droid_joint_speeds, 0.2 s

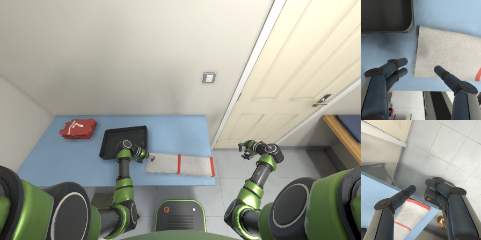R joints 41 -3 100 -135 80 -73, 445 -414 981, 13 5 -99, -86 -50 -14, 19, tips 0 -19 145, 12 17 146, -12 17 147. L joints 17 -3 87 42 -96 74, 422 237 897, 0 -7 -100, 2 -100 7, 54, tips 0 36 145, 12 -35 147, -12 -35 147. Torso joints 824. Base. Head 0 54. Camera 106 -1 1820, 59 0 -81, 0 -100 0

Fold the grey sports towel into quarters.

[0.00, 0.01, -0.01, 0.00, 0.00, 0.00, 0.85, 0.000, 0.000, 0.000, 0.000, 0.000, 0.000, 0.000, 0.000, 0.000, 0.00, 0.01, -0.04, 0.00, 0.02, -0.02, 0.57, 0.000, 0.000, 0.000, 0.000, 0.000, 0.000, 0.000, 0.000, 0.000, 0.000, 0.000, 0.000, 0.00, 0.00, 0.00]
